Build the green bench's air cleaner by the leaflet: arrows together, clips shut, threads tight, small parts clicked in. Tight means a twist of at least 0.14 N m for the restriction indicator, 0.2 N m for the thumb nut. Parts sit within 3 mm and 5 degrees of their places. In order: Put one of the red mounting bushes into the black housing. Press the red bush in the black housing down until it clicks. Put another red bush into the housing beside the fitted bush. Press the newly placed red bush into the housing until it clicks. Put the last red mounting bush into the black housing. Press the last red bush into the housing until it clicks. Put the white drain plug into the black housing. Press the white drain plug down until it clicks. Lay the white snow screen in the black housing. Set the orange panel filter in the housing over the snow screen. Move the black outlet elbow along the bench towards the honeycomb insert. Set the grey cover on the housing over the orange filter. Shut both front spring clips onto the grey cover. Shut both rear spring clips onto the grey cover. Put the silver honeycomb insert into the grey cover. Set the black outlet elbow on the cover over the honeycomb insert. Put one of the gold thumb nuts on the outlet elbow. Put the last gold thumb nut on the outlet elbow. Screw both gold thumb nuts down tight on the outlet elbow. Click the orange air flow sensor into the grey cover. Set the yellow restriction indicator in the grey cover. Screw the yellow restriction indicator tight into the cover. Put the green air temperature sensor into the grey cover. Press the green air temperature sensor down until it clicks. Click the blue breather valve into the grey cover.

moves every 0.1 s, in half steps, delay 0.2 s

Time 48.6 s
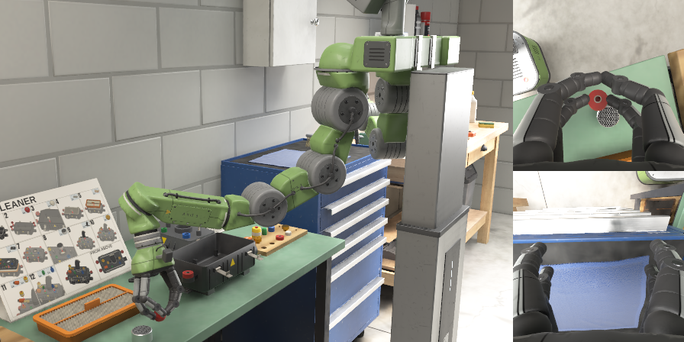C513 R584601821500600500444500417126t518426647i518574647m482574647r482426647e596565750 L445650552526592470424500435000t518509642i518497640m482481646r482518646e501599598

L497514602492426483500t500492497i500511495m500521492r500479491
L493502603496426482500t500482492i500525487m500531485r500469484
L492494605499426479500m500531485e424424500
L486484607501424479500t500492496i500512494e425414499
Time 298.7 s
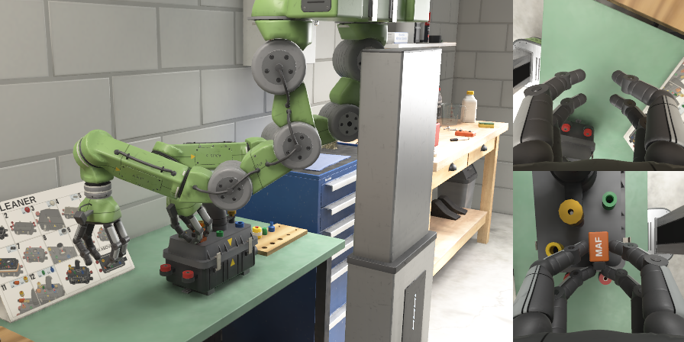C513 R456629625524591534582500442022t519482647i518520647m482511644r482489644e514564626 L408622564500600500404500529032t518524646i518476647m482476647r482524647e484577561

Rt500495500i500505500m500508501r500493501
Ri500503500m500509502r500491502
Rm500509502r500492502
Rm500506502r500494502
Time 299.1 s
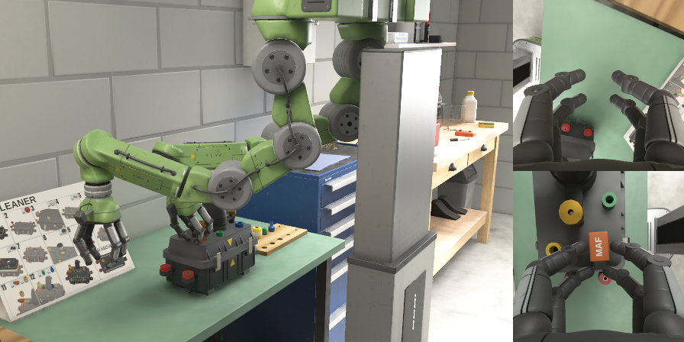C513 R456629625524591534582500442030t519478647i518523647m482515644r482485644e514564626 L408622564500600500404500529032t518524646i518476647m482476647r482524647e484577561

Rm500504501
Rr500498501
hold
Rm500501500r500499500
hold
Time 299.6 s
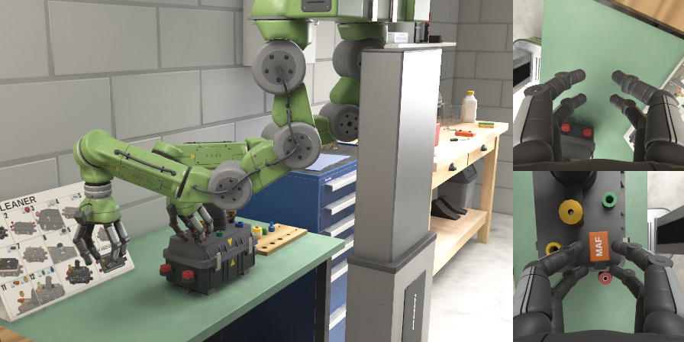C513 R456629625524591534582500442032t519476647i518524647m482523646r482477647e514564626 L408622564500600500404500529032t518524646i518476647m482476647r482524647e484577561

hold
R503478500
R501460501497498503500
R496462507479486513500 L503498500
R492476511459472521500
R489482514449466526500
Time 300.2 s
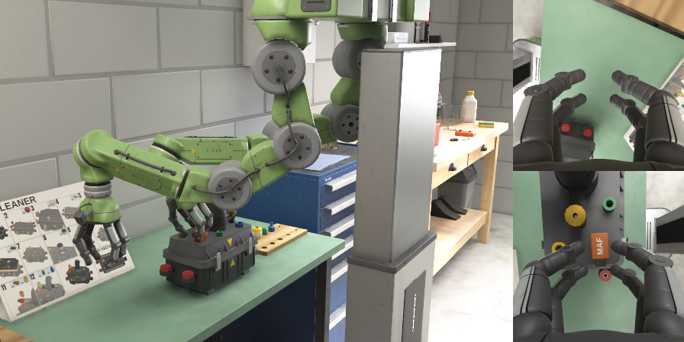C513 R455624625522592532583500444032t519476647i518524647m482523646r482477647e515562626 L408622564500600500404500529032t518524646i518476647m482476647r482524647e484577561

R487486516451466527500
R493498510469478517500
R497514503489492506500
R503526497
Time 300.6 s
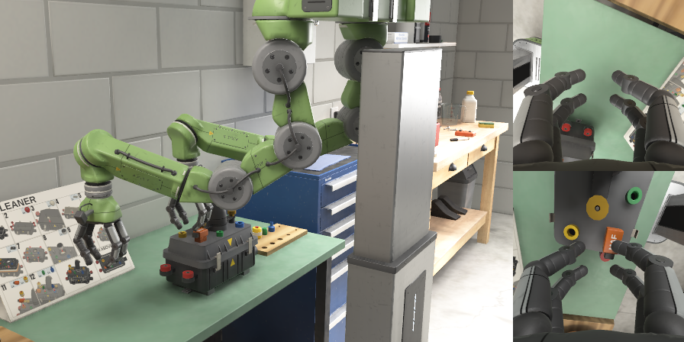C513 R452621627500600502593500464032t519476647i518524647m482523646r482477647e526569635 L409622564500600500404500529032t518524646i518476647m482476647r482524647e484577561

R507532496
R513536496500500500500i500500501
R514542497
R511540500i500504505
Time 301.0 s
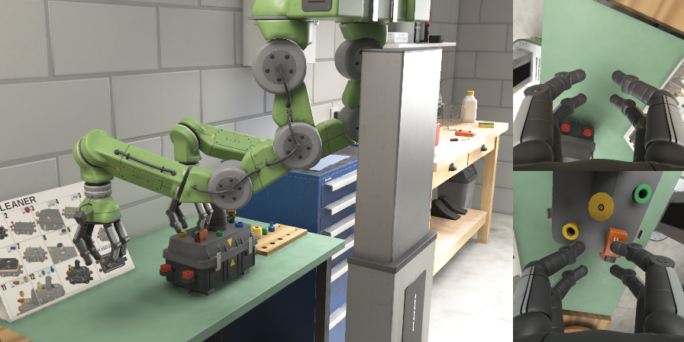C513 R452624626500600501594500466029t519476647i518521643m482523646r482477647e528572636 L409622564500600500404500529032t518524646i518476647m482476647r482524647e484577561

Ri500507507
Ri500510509
Ri500512511
R500530503t500503500i500510509m500498500r500502500
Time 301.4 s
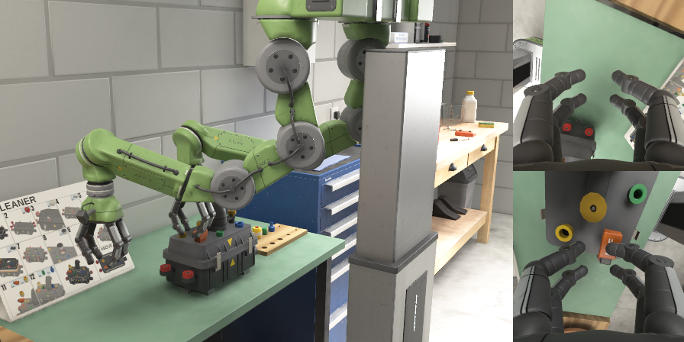C513 R453625626500600501594500466025t519476647i518517640m482523646r482477647e528573636 L409622564500600500404500529032t518524646i518476647m482476647r482524647e483577561

R497510503i500505507
R497488503t500501500i500507506m500499500
R516458498499496501500t500508497i500495501m500488496r500512496
R545432494497494503500t500501500i500501502m500499500r500501500
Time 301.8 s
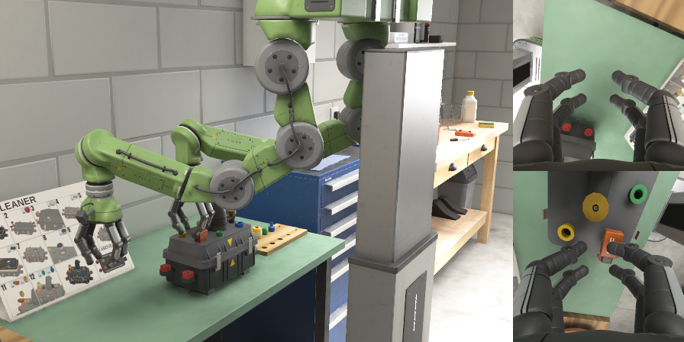C513 R453624626501600501594500466024t519479647i518519644m482522646r482478647e528572636 L409622564500600500404500529032t518524646i518476647m482476647r482524647e483577561

R579422508499488501500t500499501
R603428535500484500500
R599446573500480500500
R581466603500478500500i500501500
